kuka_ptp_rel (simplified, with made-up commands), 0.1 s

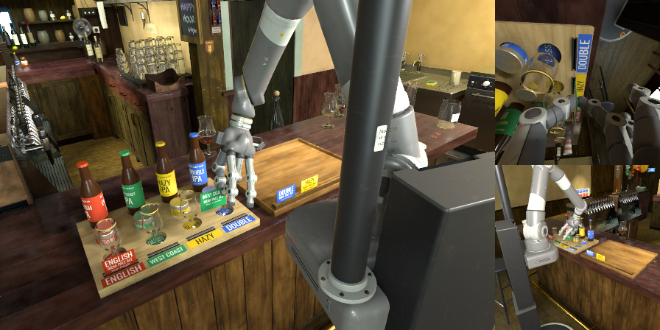R joints -44 17 -25 125 26 61 136, 396 254 151, -20 38 -90, -95 -29 9, 0, tips 0 -13 175, 30 95 177, 0 7 177, -30 94 176. Torso joints 986. Base. Camera -376 403 622, 85 -25 -46, -29 -95 -4

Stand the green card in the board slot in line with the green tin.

PTP_REL {A1 -2.17, A2 0.20, A3 1.02, A4 -0.59, A5 1.07, A6 -1.26, A7 2.96}
